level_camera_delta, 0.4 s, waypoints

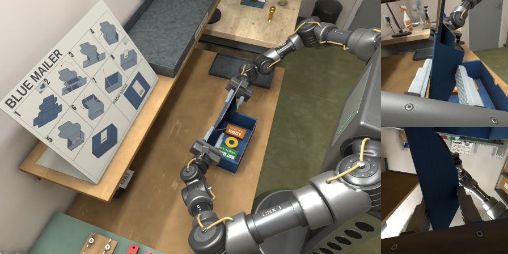R 171 903 782, -44 0 -90, 84 35 -41, 37. L 100 903 637, 43 0 90, 84 35 -40, 37. Base. Camera 1073, 0 80 59, 100 0 0

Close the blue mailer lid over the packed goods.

R523523490517500534495 L522522489517500534494 B500500500
